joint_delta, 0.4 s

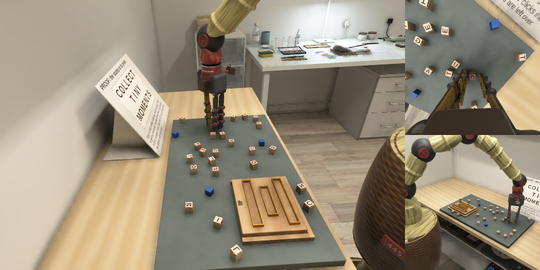R joints 56 32 26 77 0 45 -73, 399 -541 53, 0 1 -100, 29 -96 -1, 32. Torso joints 172. Camera 703 157 472, -30 -80 -53, -93 38 -5

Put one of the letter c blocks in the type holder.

R500502502500500495500468
